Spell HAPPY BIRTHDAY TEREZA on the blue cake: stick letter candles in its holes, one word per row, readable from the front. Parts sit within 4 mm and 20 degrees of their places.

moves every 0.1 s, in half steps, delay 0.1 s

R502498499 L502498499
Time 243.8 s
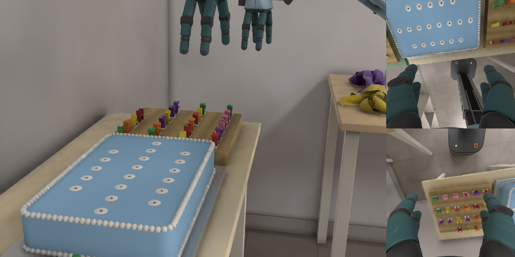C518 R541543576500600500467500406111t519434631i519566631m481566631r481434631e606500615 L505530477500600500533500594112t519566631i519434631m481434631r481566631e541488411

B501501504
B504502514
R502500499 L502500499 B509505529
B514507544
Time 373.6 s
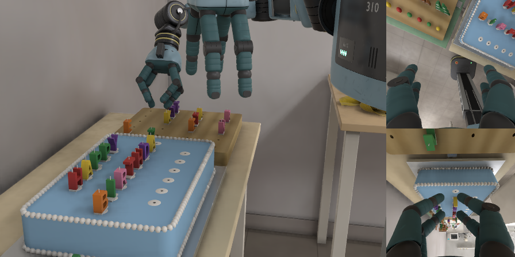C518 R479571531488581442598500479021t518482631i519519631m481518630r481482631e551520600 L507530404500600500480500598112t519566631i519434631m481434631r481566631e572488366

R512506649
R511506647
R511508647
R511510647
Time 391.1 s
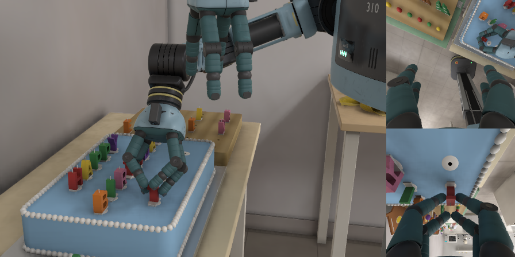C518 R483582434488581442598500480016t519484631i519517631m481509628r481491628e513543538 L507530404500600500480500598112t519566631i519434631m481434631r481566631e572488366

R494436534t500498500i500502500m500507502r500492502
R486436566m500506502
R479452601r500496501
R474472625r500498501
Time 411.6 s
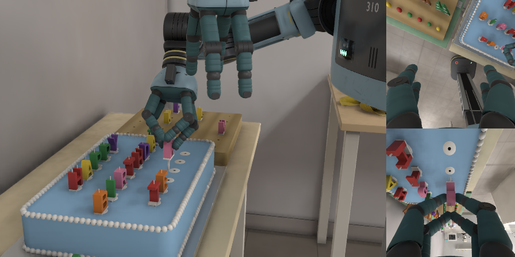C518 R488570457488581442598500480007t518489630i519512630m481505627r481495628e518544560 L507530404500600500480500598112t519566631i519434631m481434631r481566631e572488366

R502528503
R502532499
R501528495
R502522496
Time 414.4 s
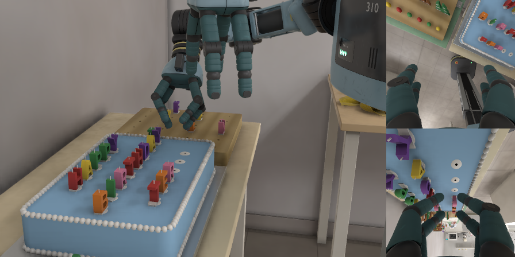C518 R491571491488580442598500479022t519481631i519519631m481519631r481482631e534536587 L507530404500600500480500598112t519566631i519434631m481434631r481566631e572488366

R514506645
R514506645
R513506646
R513506646
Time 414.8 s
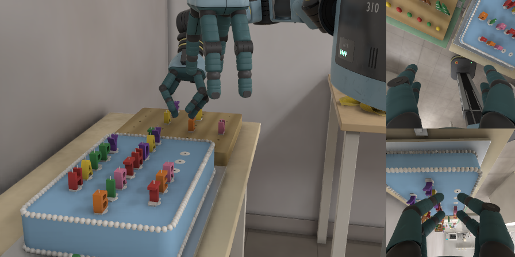C518 R494572514488581442598500480022t519481631i519519631m481519631r481481631e552523600 L507530404500600500480500598112t519566631i519434631m481434631r481566631e572488366

R513506646
R513510643
R513516643e559452502
R513526635e545472501
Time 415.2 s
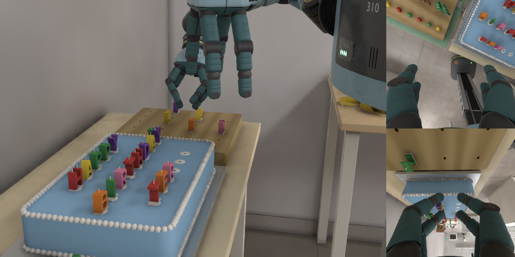C518 R496574538488580442598500479022t519481631i519519631m481519631r481481631e566507604 L507530404500600500480500598112t519566631i519434631m481434631r481566631e572488366

R514536625
R511546605
R511550584
R507546559
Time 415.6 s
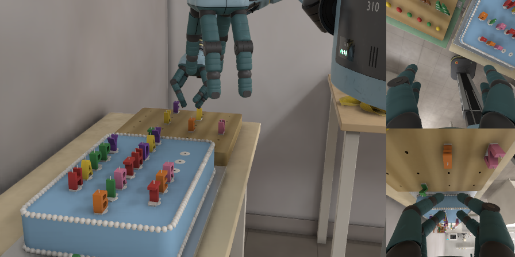C518 R498580558488580442598500479022t519481631i519519631m481519631r481481631e573504604 L507530404500600500480500598112t519566631i519434631m481434631r481566631e572488366

R506536538
R505522520
hold
hold
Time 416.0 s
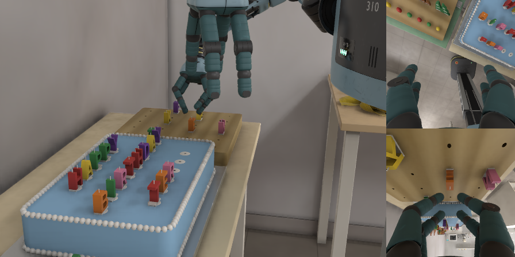C518 R498585564488580442598500480022t519481631i519519631m481519631r481481631e572505604 L507530404500600500480500598112t519566631i519434631m481434631r481566631e572488366

hold
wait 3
R502498496
hold
hold
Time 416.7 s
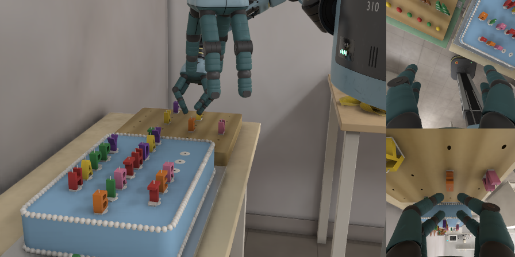C518 R498586564488581442598500480022t519481631i519519631m481519631r481481631e572505604 L507530404500600500480500598112t519566631i519434631m481434631r481566631e572488366

hold
hold
R500516500
R498530501
R498540501
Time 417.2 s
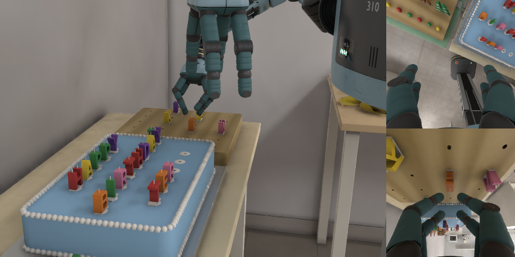C518 R498587564488581442598500479022t519481631i519519631m481519631r481481631e572505604 L507530404500600500480500598112t519566631i519434631m481434631r481566631e572488366

R500538500t500505500i500494500m500494500r500504501
R503528501
R503516498t500506500i500494500r500505500
Rt500505500i500495500m500495500r500506500
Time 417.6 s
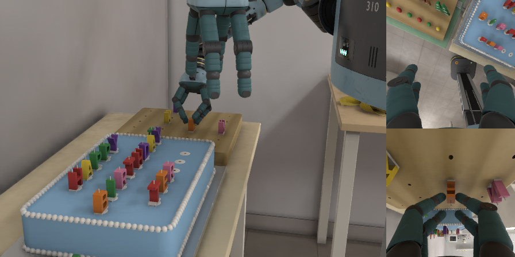C518 R498593564488581442598500480013t519485631i519515631m481515631r481484632e569507604 L507530404500600500480500598112t519566631i519434631m481434631r481566631e572488366

Rt500508497i500487495m500487495r500513495
R502500499t500517491i500474486m500475486r500525486
R502496499t500521488i500468480m500471481r500528481
R502474499t500517491i500473484m500481488r500519488
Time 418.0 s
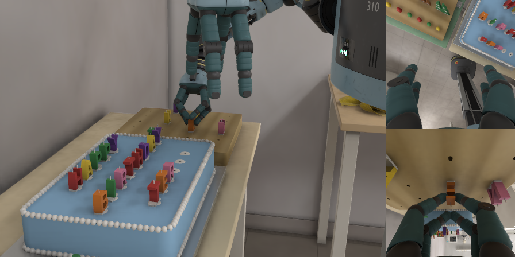C518 R498593564488581442598500480008t519488630i519512631m481505628r481494628e569508604 L507530404500600500480500598112t519566631i519434631m481434631r481566631e572488366

R502446499t499515492i500474485m500483489r500517489
R503410498t499516492i500473485m500482489r500518489
R502384492t499517492i500472484m500480488r500520488
R500372472t500519490i500470482m500479486r500521486
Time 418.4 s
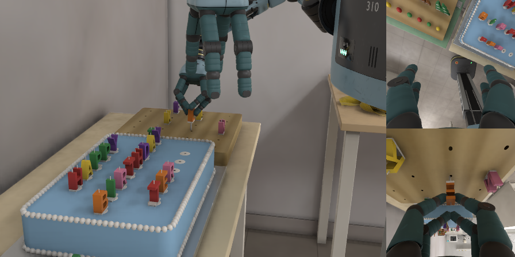C518 R498584564488581442598500479008t518488630i519512631m481505628r481494628e571505604 L507530404500600500480500598112t519566631i519434631m481434631r481566631e572488366

R499374447e523480496
R497402413e506494499
R496432384i500469481m500478486r500522486e482512501
R494464364t500519490i500469480m500477485r500523485
